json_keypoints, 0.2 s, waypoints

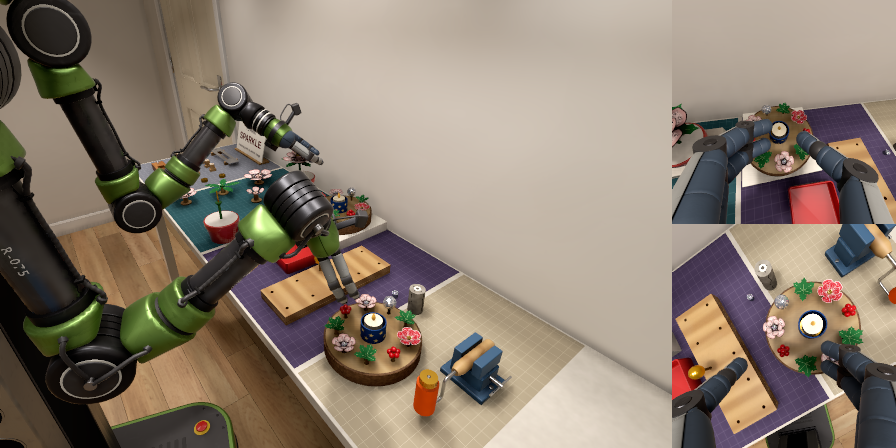R 507 -144 145, 37 2 -93, -17 -98 -9, 80, tips 0 -49 145, 12 48 146, -12 48 147. L 576 248 232, 76 4 -64, 6 -100 0, 26, tips 0 22 146, 12 -21 147, -12 -21 146. Base. Camera 301 -690 597, 29 81 -50, 94 -34 -1
{"right": {"points": [463.4, -146.5, 256.5, 515.8, -95.0, 149.4, 498.9, -192.8, 140.4], "thumb": [0.0, -49.0, 145.4], "index": [11.5, 47.7, 146.4], "middle": [-11.5, 47.7, 146.7]}, "left": {"points": [483.9, 242.9, 309.4, 577.0, 224.5, 232.4, 574.4, 270.8, 232.2], "thumb": [0.0, 22.3, 145.9], "index": [11.5, -20.9, 146.6], "middle": [-11.5, -21.4, 146.4]}, "base": [0.0, 0.0, 0.000]}

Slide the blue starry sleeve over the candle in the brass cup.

{"right": {"points": [431.5, -132.3, 257.3, 490.0, -73.0, 157.5, 490.0, -172.6, 148.4], "thumb": [0.0, -49.3, 145.4], "index": [11.5, 48.0, 147.1], "middle": [-11.5, 48.1, 146.7]}, "left": {"points": [484.0, 242.8, 309.4, 577.1, 224.1, 232.4, 574.5, 270.8, 232.1], "thumb": [0.0, 21.7, 145.7], "index": [11.5, -20.8, 146.4], "middle": [-11.5, -21.1, 147.2]}, "base": [0.0, 0.1, 0.000]}
